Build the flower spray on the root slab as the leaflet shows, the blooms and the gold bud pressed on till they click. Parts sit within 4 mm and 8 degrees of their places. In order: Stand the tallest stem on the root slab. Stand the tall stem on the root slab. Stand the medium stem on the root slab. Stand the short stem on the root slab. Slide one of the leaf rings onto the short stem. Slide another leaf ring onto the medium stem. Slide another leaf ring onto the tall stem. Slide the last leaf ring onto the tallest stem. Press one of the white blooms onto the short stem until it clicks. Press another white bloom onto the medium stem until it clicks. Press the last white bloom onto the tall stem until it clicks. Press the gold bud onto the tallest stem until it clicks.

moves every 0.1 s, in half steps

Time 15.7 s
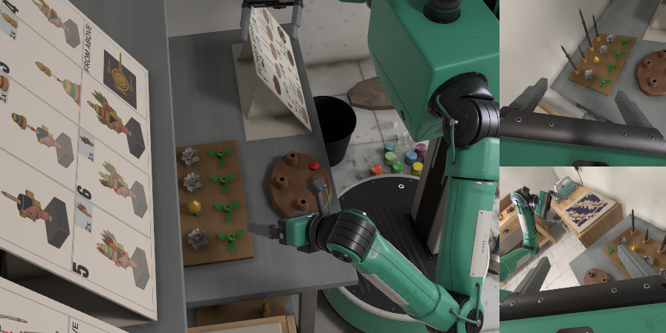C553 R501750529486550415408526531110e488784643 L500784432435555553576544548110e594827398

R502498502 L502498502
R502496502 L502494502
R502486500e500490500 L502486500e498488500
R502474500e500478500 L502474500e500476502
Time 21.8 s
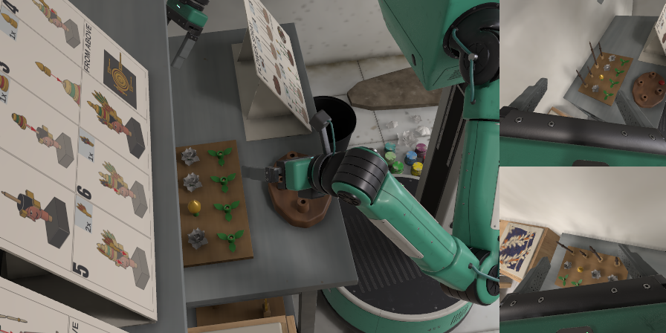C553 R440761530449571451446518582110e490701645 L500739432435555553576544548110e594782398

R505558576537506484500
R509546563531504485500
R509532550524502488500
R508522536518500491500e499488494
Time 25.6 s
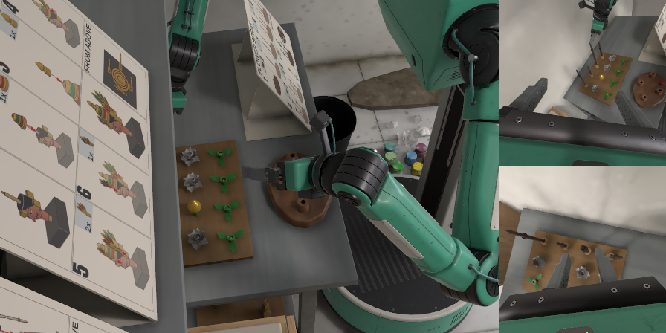C553 R429802512458588476450501587040e476714607 L500739432435555553576544548110e594782398

hold
R494518499500500500495
R485538495500500500486
R479550490
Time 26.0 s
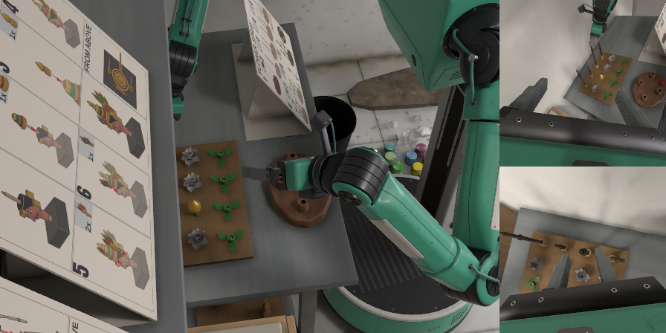C553 R426808511459588476450501587040e475717605 L500739432435555553576544548110e594782398

R477550490
R481542493
R487530494
R494514499
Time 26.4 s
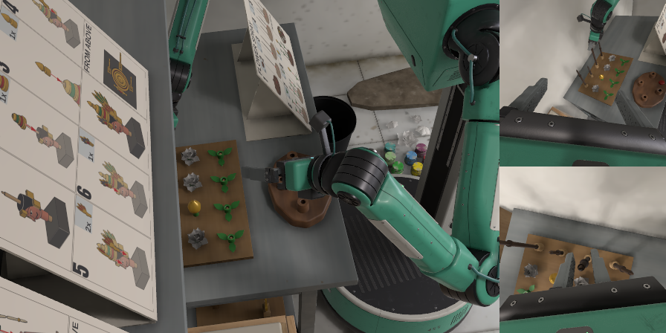C553 R422817508459588476450501587026e475724600 L500739432435555553576544548110e594782398

hold
hold
R502496502502498500474
hold
R502498502500500500500
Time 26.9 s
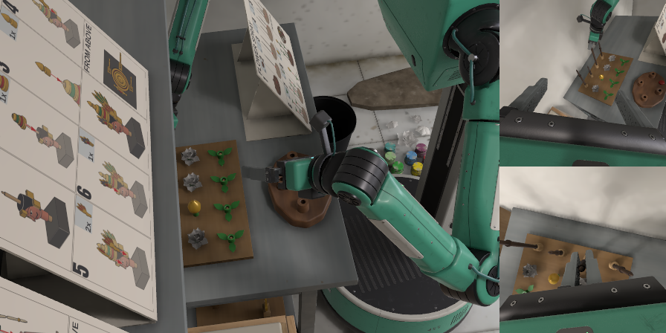C553 R422817508459588476449500586009e475725599 L500739432435555553576544548110e594782398

hold
hold
hold
R502478502
R504458501
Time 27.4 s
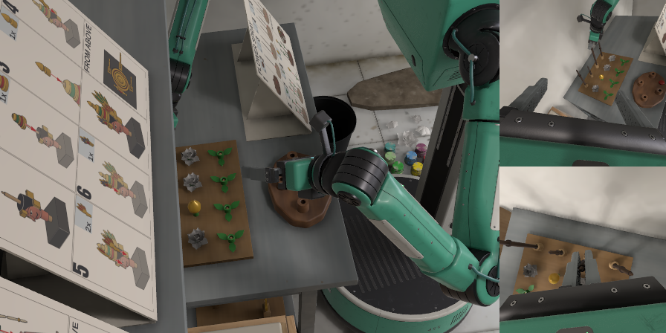C553 R422815508459588476450500586008e475724600 L500739432435555553576544548110e594782398

R508446501e501466504
R518446503500496500500
R547452500500492500500
R576464497500488500500
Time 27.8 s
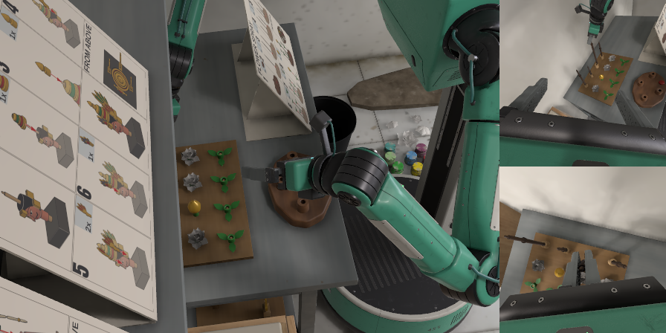C553 R427804508459588475447500585008e475716603 L500739432435555553576544548110e594782398

R594472497500486500500
R602478498500486500500e503478517
R606484499500486500500e503478515
R604486498500486498500
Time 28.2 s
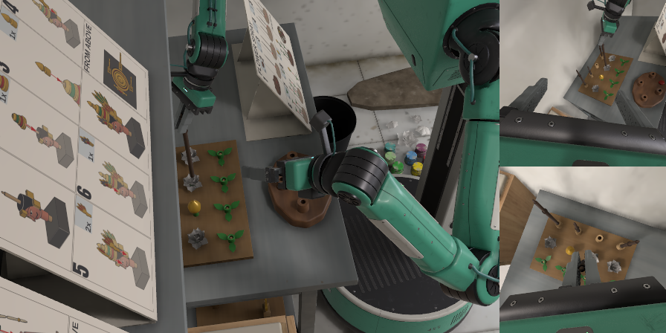C553 R448799507461587471438499579008e476711608 L500739432435555553576544548110e594782398

R604490496500486498500
R604490496500484500500
R606492497500484500500
R606492497498486500500
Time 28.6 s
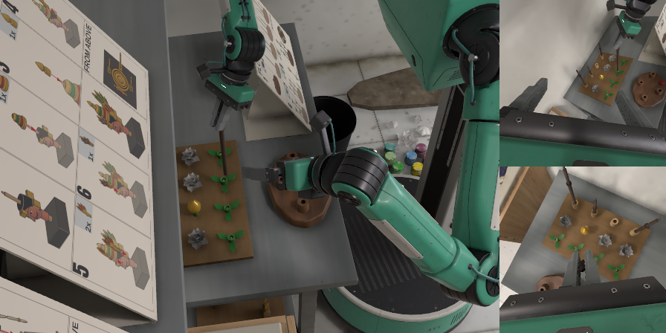C553 R471797506465588467430499571008e476709608 L500739432435555553576544548110e594782398

R606496497500486500500
R606498497500486498500
R600500498500486498500
R594504499500488500500
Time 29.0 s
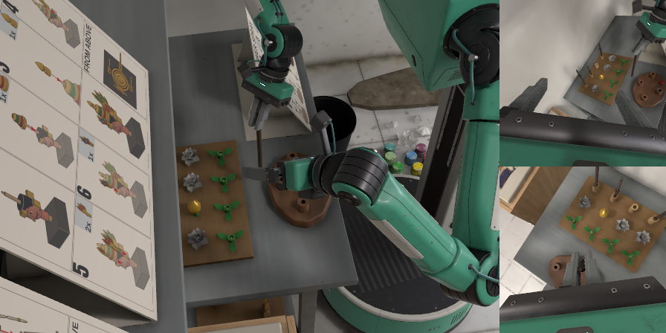C553 R494797505470588463423500563008e476711603 L500739432435555553576544548110e593782398

R569510500500494500500
R547512500
R522508502
R508502503
